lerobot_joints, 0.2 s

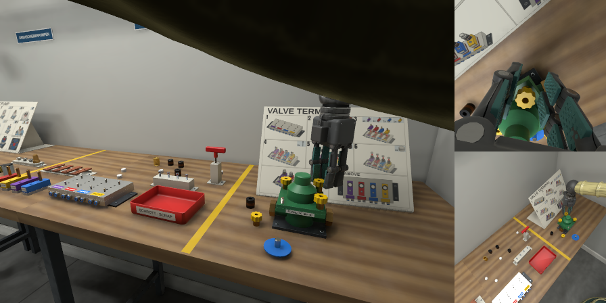R joints 139 4 11 72 -10 -69 48, 890 -179 110, -1 1 -100, -62 -78 0, 34. Torso joints 417. Base. Camera 313 -227 321, 84 48 -26, 50 -87 -1
{"j1.pos": 139.1, "j2.pos": 3.9, "j3.pos": 10.6, "j4.pos": 71.8, "j5.pos": -9.8, "j6.pos": -68.8, "j7.pos": 47.8, "grip.pos": 30, "t1.pos": 417.5, "forward.pos": 0.0, "left.pos": 0.0, "turn_left.pos": 0.0}

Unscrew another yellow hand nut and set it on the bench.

{"j1.pos": 140.4, "j2.pos": 0.6, "j3.pos": 5.3, "j4.pos": 73.3, "j5.pos": -3.6, "j6.pos": -67.6, "j7.pos": 66.8, "grip.pos": 31, "t1.pos": 417.5, "forward.pos": 0.1, "left.pos": 0.0, "turn_left.pos": 0.0}
